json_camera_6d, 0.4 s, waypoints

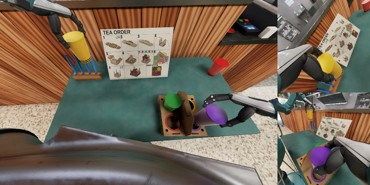R 293 85 357, -58 61 54, -47 -79 39, 70, tips 15 6 124, 21 91 125, 4 90 125. L -259 -213 373, 0 51 86, -41 78 -47, 69, tips 15 -6 124, 22 -90 125, 4 -90 125. Base. Camera 533, 0 -51 -86
{"right": {"position": [0.293, 0.085, 0.357], "rotation": [-0.666, 0.028, -0.746, -0.470, -0.792, 0.390], "gripper": 0.070, "thumb": [0.015, 0.006, 0.124], "index": [0.021, 0.091, 0.125], "middle": [0.004, 0.090, 0.125]}, "left": {"position": [-0.259, -0.213, 0.373], "rotation": [0.910, 0.357, -0.210, -0.415, 0.780, -0.469], "gripper": 0.069, "thumb": [0.015, -0.006, 0.124], "index": [0.022, -0.090, 0.125], "middle": [0.004, -0.090, 0.125]}, "base": [0.000, 0.000, 0.000]}

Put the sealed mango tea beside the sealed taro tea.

{"right": {"position": [0.287, 0.100, 0.381], "rotation": [-0.672, 0.031, -0.740, -0.470, -0.790, 0.394], "gripper": 0.055, "thumb": [0.017, 0.038, 0.120], "index": [0.020, 0.069, 0.124], "middle": [0.005, 0.080, 0.124]}, "left": {"position": [-0.259, -0.214, 0.371], "rotation": [0.910, 0.357, -0.211, -0.415, 0.779, -0.471], "gripper": 0.054, "thumb": [0.017, -0.034, 0.121], "index": [0.021, -0.069, 0.124], "middle": [0.004, -0.083, 0.124]}, "base": [0.000, 0.000, 0.000]}
